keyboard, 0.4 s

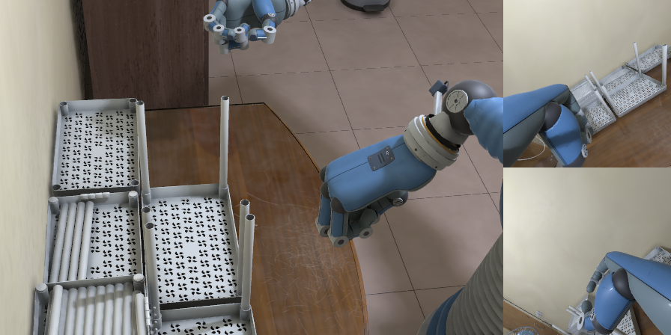R 14 952 1490, 0 0 -100, -100 0 0, 11, tips 30 49 176, 31 102 178, 11 70 119, -18 64 106. L 204 983 944, 0 100 0, 99 0 15, 0, tips 37 -70 129, 32 -76 198, 10 -70 120, -18 -65 106. Camera 1978, 2 67 75, 100 -4 0

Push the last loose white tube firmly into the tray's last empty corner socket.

esc
